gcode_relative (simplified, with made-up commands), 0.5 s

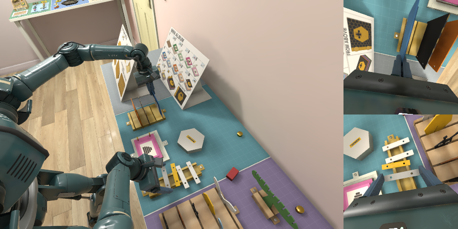R 480 -154 54, 57 -8 -82, -14 -99 0, 94. L 580 248 106, 6 -9 -99, -100 3 -7, 2. Base. Camera 434 -433 711, 22 62 -75, 91 -40 -7

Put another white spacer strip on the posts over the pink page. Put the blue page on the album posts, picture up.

T1 G91 G1 X-7.8 Y41.1 Z21.1 A0.0 B-0.1 C18.2 S90.8
T2 G91 G1 X-20.6 Y-3.4 Z91.5 A-1.9 B5.4 C3.7 S0.2
